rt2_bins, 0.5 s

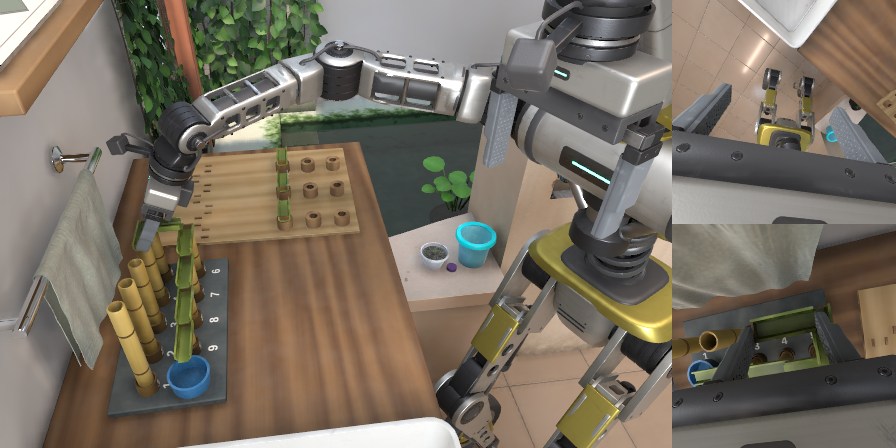R 648 -427 170, 43 -19 -88, -41 -91 0, 67. L 389 109 480, 0 0 -100, 0 -100 0, 110. Base. Camera 737 333 748, -40 -66 -64, -85 53 -2

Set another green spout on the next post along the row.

0 127 128 130 127 129 128 68 128 128 128 128 128 128 0 128 128 128
